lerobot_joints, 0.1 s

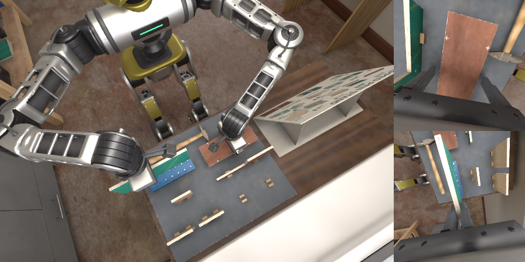R joints 101 40 -83 92 -81 104 -38, 469 -189 266, 0 0 -100, 100 1 0, 8. L joints 82 27 -97 91 -97 79 -25, 457 90 50, 0 0 -100, -100 0 0, 105. Torso joints 384. Base. Camera 621 -86 806, -33 11 -94, 47 88 -6
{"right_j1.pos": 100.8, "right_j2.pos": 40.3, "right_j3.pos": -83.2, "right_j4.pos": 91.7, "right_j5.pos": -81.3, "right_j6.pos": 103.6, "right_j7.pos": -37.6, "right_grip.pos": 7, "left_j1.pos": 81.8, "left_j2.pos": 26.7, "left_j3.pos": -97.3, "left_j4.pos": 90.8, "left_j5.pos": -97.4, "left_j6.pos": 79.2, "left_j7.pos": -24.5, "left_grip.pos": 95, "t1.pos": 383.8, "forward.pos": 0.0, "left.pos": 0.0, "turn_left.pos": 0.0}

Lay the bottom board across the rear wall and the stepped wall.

{"right_j1.pos": 100.8, "right_j2.pos": 40.3, "right_j3.pos": -83.2, "right_j4.pos": 91.7, "right_j5.pos": -81.2, "right_j6.pos": 103.6, "right_j7.pos": -37.6, "right_grip.pos": 0, "left_j1.pos": 81.3, "left_j2.pos": 26.6, "left_j3.pos": -97.6, "left_j4.pos": 90.6, "left_j5.pos": -97.9, "left_j6.pos": 78.7, "left_j7.pos": -24.6, "left_grip.pos": 95, "t1.pos": 383.9, "forward.pos": 0.0, "left.pos": -0.1, "turn_left.pos": 0.0}
